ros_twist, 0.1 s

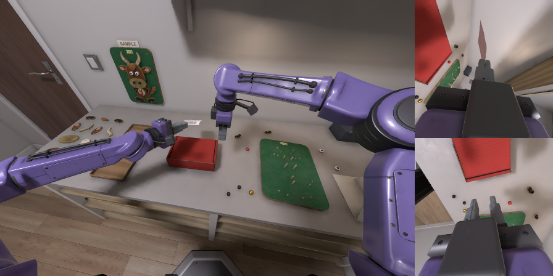R 524 -59 191, 0 -1 -100, 99 -16 0, 26. L 564 98 204, 76 -61 -23, 30 1 95, 0. Base. Head 0 45. Camera 132 1 563, 71 0 -71, 0 -100 0

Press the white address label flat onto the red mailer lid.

right_twist: {linear: {x: 0.000, y: 0.000, z: 0.000}, angular: {x: 0.00, y: 0.00, z: 0.00}}
right_gripper: {position: 0.026}
left_twist: {linear: {x: 0.000, y: 0.000, z: 0.000}, angular: {x: 0.00, y: 0.00, z: 0.00}}
left_gripper: {position: 0.000}
cmd_vel: {linear: {x: 0.000, y: 0.000}, angular: {z: 0.20}}
head: {pan: 0.00, tilt: 0.00}
